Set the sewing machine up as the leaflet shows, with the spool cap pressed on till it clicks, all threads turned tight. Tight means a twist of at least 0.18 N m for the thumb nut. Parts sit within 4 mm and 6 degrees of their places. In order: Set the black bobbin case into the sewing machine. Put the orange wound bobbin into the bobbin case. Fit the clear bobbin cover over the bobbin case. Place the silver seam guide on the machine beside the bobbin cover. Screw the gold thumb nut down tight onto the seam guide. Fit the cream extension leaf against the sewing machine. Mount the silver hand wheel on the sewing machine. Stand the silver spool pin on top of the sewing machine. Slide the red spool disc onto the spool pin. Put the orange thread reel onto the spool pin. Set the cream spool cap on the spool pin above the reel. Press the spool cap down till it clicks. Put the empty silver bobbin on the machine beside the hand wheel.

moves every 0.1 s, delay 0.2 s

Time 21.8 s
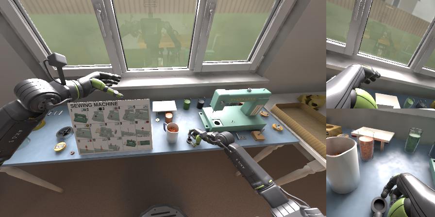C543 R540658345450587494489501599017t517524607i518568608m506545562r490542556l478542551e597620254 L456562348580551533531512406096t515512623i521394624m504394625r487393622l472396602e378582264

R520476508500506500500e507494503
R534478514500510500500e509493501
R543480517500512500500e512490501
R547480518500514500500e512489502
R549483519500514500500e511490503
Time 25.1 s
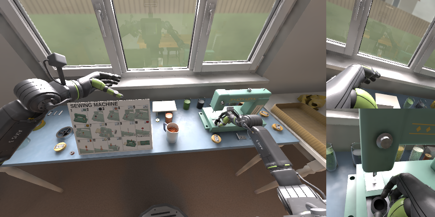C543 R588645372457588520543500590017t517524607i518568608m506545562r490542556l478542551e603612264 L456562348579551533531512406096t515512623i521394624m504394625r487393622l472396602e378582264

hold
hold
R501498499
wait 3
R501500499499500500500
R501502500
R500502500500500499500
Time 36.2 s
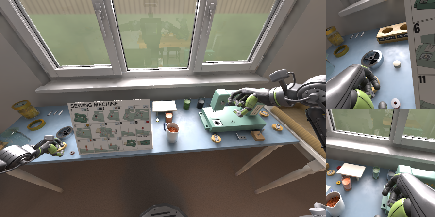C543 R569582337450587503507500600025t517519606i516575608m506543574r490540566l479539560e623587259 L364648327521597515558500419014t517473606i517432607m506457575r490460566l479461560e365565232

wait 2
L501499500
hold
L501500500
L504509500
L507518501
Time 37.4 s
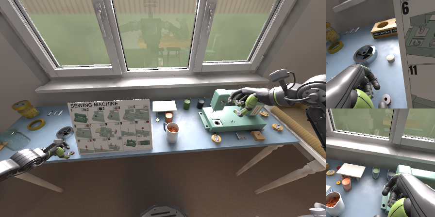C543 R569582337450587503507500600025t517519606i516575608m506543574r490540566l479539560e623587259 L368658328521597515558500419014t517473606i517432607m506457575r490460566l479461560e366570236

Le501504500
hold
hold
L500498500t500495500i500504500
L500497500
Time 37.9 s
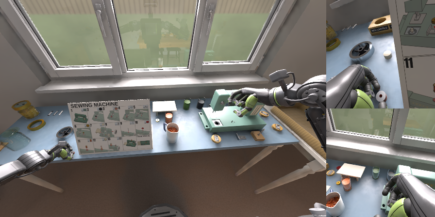C543 R569582337450587503507500600025t517519606i516575608m506543574r490540566l479539560e623587259 L368662328521597515559499419014t517473606i517432607m506457575r490460566l479461560e367573238

Li500504500
L500498499i500504500
Li501505500
Lt500503500i500501500
Lt500500499i500502499m500499498r500500499l500500499
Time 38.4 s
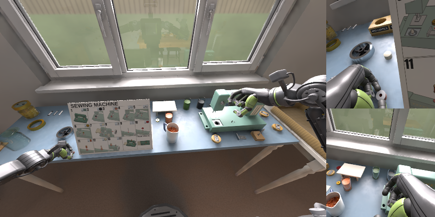C543 R569582337450587503507500600025t517519606i516575608m506543574r490540566l479539560e623587259 L368661328521597515559500419007t517469607i518437608m506457575r490460566l479461560e367572238

Lt500497498i500502498m500500497r500500497l500500497
Lt500497498m500500497l501500497
Lt501496499i501505499m500500497r500500497
Lm500500497r500500497l501499497
Lm500500497
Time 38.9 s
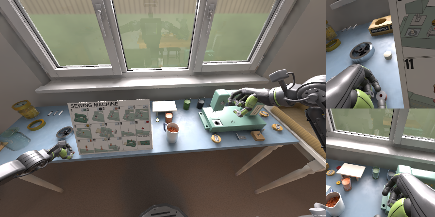C543 R569582337450587503507500600025t517519606i516575608m506543574r490540566l479539560e623587259 L368661328521597515559500419006t517469605i518438607m506457572r490460563l479461557e367572238

Lt500496499i501505498m500500497r500500497
Lm500500497r500500497l500500498
Lm500500497l500500498
hold
Lm500500497r500499498l500499498
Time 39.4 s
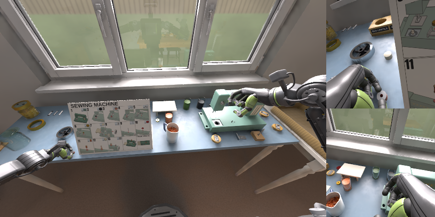C543 R569582337450587503507500600025t517519606i516575608m506543574r490540566l479539560e623587259 L368661328521597515559500419006t518468606i518439608m506457567r490460559l479460554e366572238

hold
hold
Lm500499499r499499499l500499499
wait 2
L500493499m500499500r500498499
L500484499
L500475500
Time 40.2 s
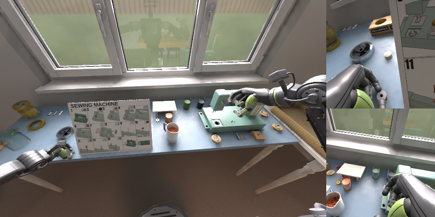C543 R569582337450587503507500600025t517519606i516575608m506543574r490540566l479539560e623587259 L368661328521597515559500419006t518468606i518439608m506456563r490459556l478458551e366572238

L501468500500499500500
L504460500500496500500
L510455500500494500500
L527462503500493500500
L543472506500493500500
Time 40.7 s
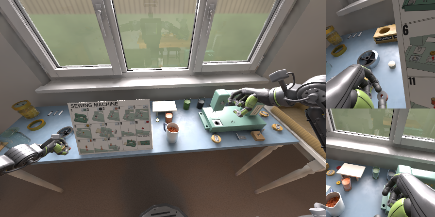C543 R569582337450587503507500600025t517519606i516575608m506543574r490540566l479539560e623587259 L369647329521597516561500421007t518468607i518439608m506455563r490457556l478458551e365566233

L553479509500493500500
L555481510500493499500
L553483509500493499500e506512531
L546485507500494500500
L536488505500495500500
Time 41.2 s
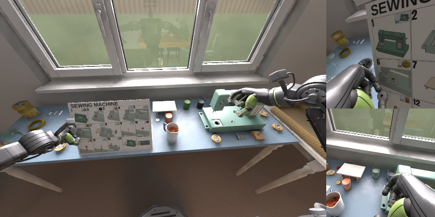C543 R569582337450587503507500600025t517519606i516575608m506543574r490540566l479539560e623587259 L391631332519596519571500429007t518468607i518439608m506455563r490457556l478458551e366567238

L525492503500497500500
L512496501500499500500
L503498499
hold
hold
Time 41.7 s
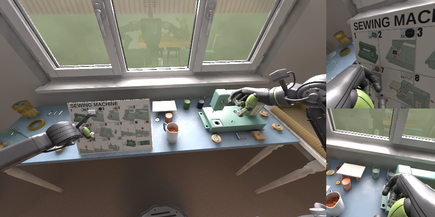C543 R569582337450587503507500600025t517519606i516575608m506543574r490540566l479539560e623586259 L408626335517596520576500435007t518468607i518439608m506455563r490457556l478458551e369571250

hold
hold
L499500499
L499501499
hold
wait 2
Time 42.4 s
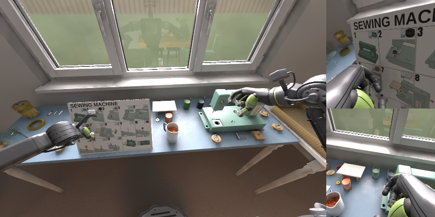C543 R569582337450587503507500600025t517519606i516575608m506543574r490540566l479539560e623586259 L408626335517596520576500435007t518468607i518439608m506455563r490457556l478458551e369571250

B500498500
B499494500
B498487500
B497480500
B497474500
B496468499
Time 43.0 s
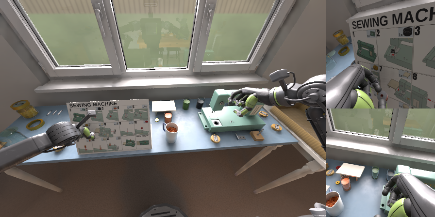C543 R569581337451587503507500600025t517519606i516575608m506543574r490540566l479539560e625586259 L408626335518596520576500435007t518468607i518439608m506455563r490457556l478458551e370572250

B495461499
B494456500
B493452500
B493448499
B493444499
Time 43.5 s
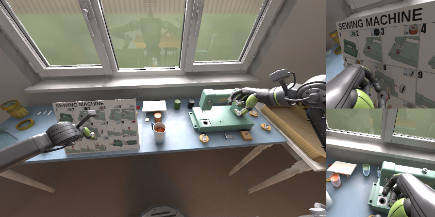C543 R569581337451587503507500600025t517519606i516575608m506543574r490540566l479539560e624587259 L408626335517596520576500435007t518468607i518439608m506455563r490457556l478458551e370572250

B492441500
B492438500
B492436499
B491435499
B491435499
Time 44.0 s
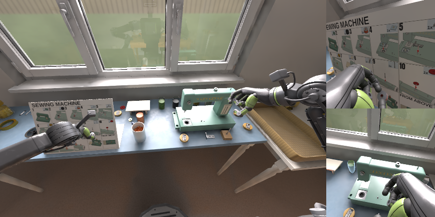C543 R569582337451587503507500600025t517519606i516575608m506543574r490540566l479539560e624586259 L408626335517596520576500435007t518468607i518439608m506455563r490457556l478458551e369572250

B492435500
B492436500
B492438499
B492441499
B492443499
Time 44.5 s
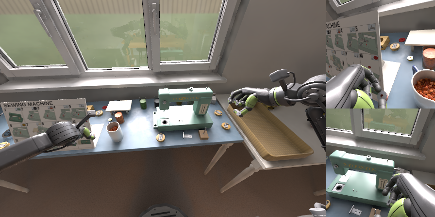C543 R569582337450587503507500600025t517519606i516575608m506543574r490540566l479539560e623586259 L408626335517596520576500435007t518468607i518439608m506455563r490457556l478458551e369572250

B492447500
B493452500
B494456500
B495462499
B496468499
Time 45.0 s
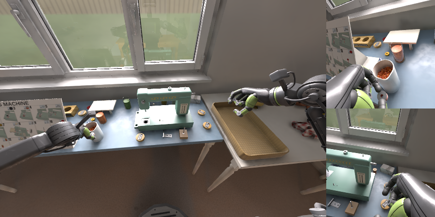C543 R569582337450587503507500600025t517519606i516575608m506543574r490540566l479539560e622586259 L408626335517596520576500435007t518468607i518439608m506455563r490457556l478458551e368572250

R498499499 B497474500
B498480500
B498486500
B499493500
Lt499496499i501506497
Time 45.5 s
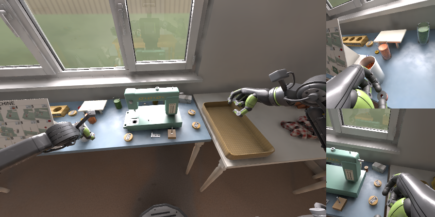C543 R569582337450587503507500600025t517519606i516575608m506543574r490540566l479539560e622586259 L407626335517596520576500435007t518468607i518439608m506455563r490457556l478458551e368571250

hold
hold
hold
Lt500497498i500503498r500500501l500500501
Lt500498498i500502499m500501502r500501502l501501502
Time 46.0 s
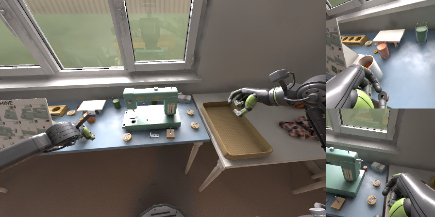C543 R569582337451587503507500600025t517519606i516575608m506543574r490540566l479539560e624587259 L408626335517596520576500435007t517469607i519440608m506455563r490457556l478458551e369571250

Lm500501503r500501503l501501503
Lm500501504r500501503
hold
hold
L504501503500499500500
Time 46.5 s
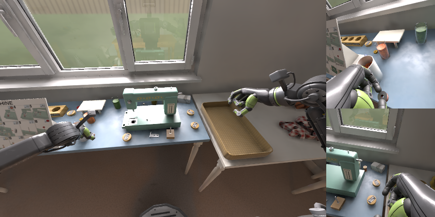C543 R569582337450587503507500600025t517519606i516575608m506543574r490540566l479539560e623587259 L408626335517596520576500435006t517469607i518439608m506456566r490458559l479459553e369572250

L511504510500498500500
L520508518500496500500
L528511525500494500500
L534513531500493500500
L537515534500493500500
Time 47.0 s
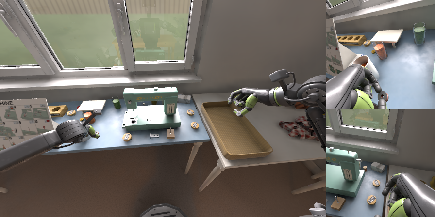C543 R569582337450587503507500600025t517519606i516575608m506543574r490540566l479539560e623587259 L413628339517596520578500438006t517469607i518439608m506456567r490458560l479459554e372575257

L539516536500493500500
L540516536501492500500
L538515533501492500500
L534513530500493500500t500497498e543501534
L526510524500495500500i500504498m500500499r500500499e535493528
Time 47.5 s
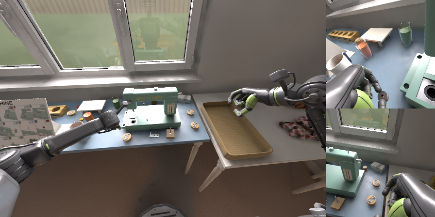C543 R569582337450587503507500600025t517519606i516575608m506543574r490540566l479539560e623587258 L433637358514597522586499449006t517469607i518439608m506456567r490458560l479459554e393586281

L519507518501497500500t500496498m500500498l500500499e527492520
L511504509501498500500i501505498r500499498l500499498e517494512
L503500503t500497498i501504498m500499498
Lt500498499i500503499m500499499
Lm500500501r500501501l500501501
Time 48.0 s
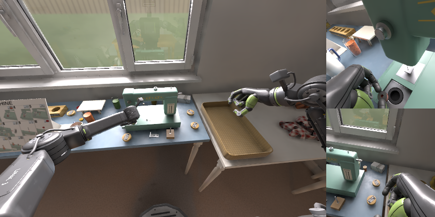C543 R569582336450587503507500600025t517519606i516575608m506543574r490540566l479539560e623587258 L446643370511597524590500457006t517468607i518439608m506456565r490458558l478459553e410584294

Lm500501502r500501502l500501502
L502500503499500500500m500501503
L507500509498500501500
L508500511497500502500
L506501509
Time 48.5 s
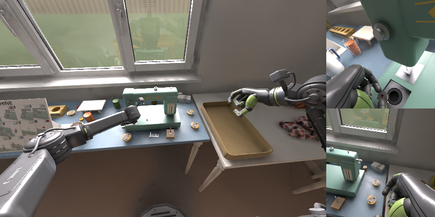C543 R569582336450587503507500600025t517519606i516575608m506543574r490540566l479539560e623587258 L447643371511597523590500457006t517468607i518439608m506456566r490458559l478460554e411584295

L502503505499500501500
L498505501
L497504499
hold
hold
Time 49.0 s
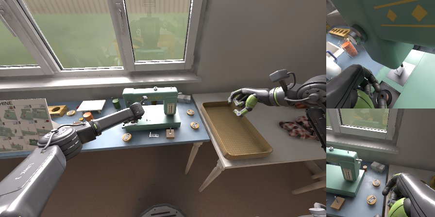C543 R569582336450587503507500600025t517519606i516575608m506543574r490540566l479539560e623587258 L449645375509598520590500457006t517468607i518439608m506456568r490458560l478460554e418584298

hold
hold
L499498499
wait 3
L498500499500500499500
L498501499
L498502499
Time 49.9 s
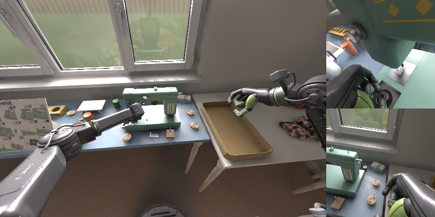C543 R569582336450587503507500600025t517519606i516575608m506543574r490540566l479539560e623587258 L449645375509598520590500457006t517468607i518439608m506456568r490458560l478460554e418584297

L498502499
hold
L499500498
L499501499
L498501499
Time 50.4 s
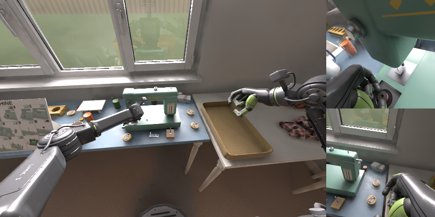C543 R569582336450587503507500600025t517519606i516575608m506543574r490540566l479539560e623587258 L448646375510598520590500457006t517468607i518439608m506456568r490458560l478460554e417585297

L499501499
hold
hold
hold
Lt500499499i500501499
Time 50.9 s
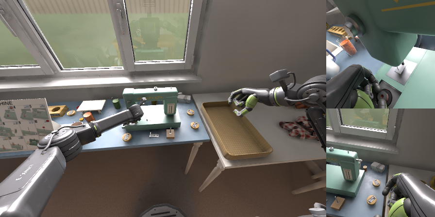C543 R569582336450587503507500600025t517519606i516575608m506543574r490540566l479539560e623587258 L448647375510598520590500457006t517468607i518439608m506456568r490458560l478460554e417585297

Lt501500500i500501500
Lt500502500i500498500
Lt500505500i500495500
Lt499505501i499493500m500500502r500500502l500500501
Lt499503500i499495500m500500504l501501503
Lt500501500m500500505r500500503l501502503
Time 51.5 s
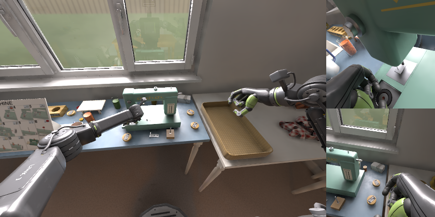C543 R569582336450587503507500600025t517519606i516575608m506543574r490540566l479539560e623587258 L448647375510598520590500457011t517472607i518436608m506456568r490458560l478460554e417585297

Lt500500499m500500504l501501504
Lr500500502l500500502
Lr500500502l500500502
Lm500500501
Lr500501502
L499496499
L499492498
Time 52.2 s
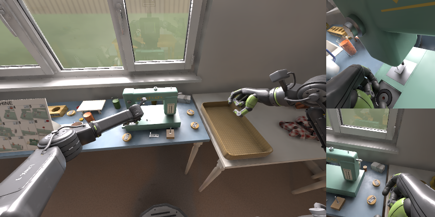C543 R569582336450587503507500600025t517519606i516575608m506543574r490540566l479539560e623587258 L448647375510598520590500457014t517473606i517432608m506457574r490459564l479461559e417585297

L498488495
L495485492
L494485489
L493486486
L494489488
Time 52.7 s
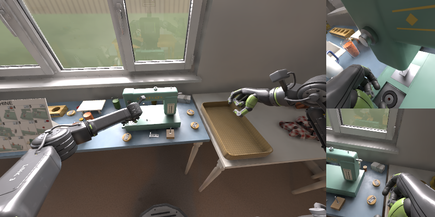C543 R569582336450587503507500600025t517519606i516575608m506543574r490540566l479539560e623587258 L447642373510597520590500457014t517473606i517432608m506457574r490460566l479461559e414583297

L497494494
hold
hold
hold
Lt501501501i500499502
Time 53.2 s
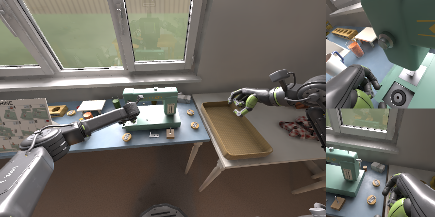C543 R569582336450587503507500600025t517519606i516575608m506543574r490540566l479539560e623587258 L446639370510598520590500457014t517473606i517432608m506457574r490460566l479461559e410582295

Lt501506509i498492511
Lt500520517i497478517
Lt499530516i498470513
Lt498531508i501476505
Li501486499
Lt499509498i501493498
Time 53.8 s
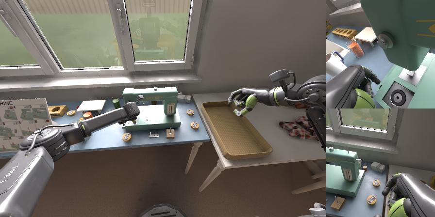C543 R569582336450587503507500600025t517519606i516575608m506543574r490540566l479539560e623587258 L446639370510598520590500457052t517498624i514405625m506457574r490460566l479461559e410582295

Lt499503499i500496499
hold
hold
L494492493501500500500
L487484487502499499500
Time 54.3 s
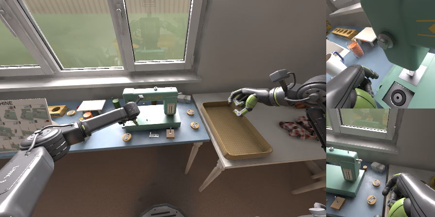C543 R569582336450587503507500600025t517519606i516575608m506543574r490540566l479539560e623587258 L446639370510598520590500457072t515512623i515394624m506457574r490460566l479461559e410582295

L481475482503498499500
L476469476503498499500
L472464472504497498500
L470462470504497498500
L470460470504497498500
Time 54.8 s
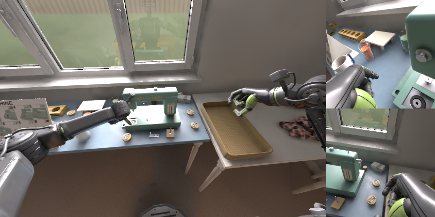C543 R569582336450587503507500600025t517519606i516575608m506543574r490540566l479539560e623587258 L436627361510596525592500460072t515512623i515394624m506457574r490460566l479461559e398578290

L469460469504497499500
L469460469504497499500
L469460469504497498500
L469460470504497498500
L469460470504497499500
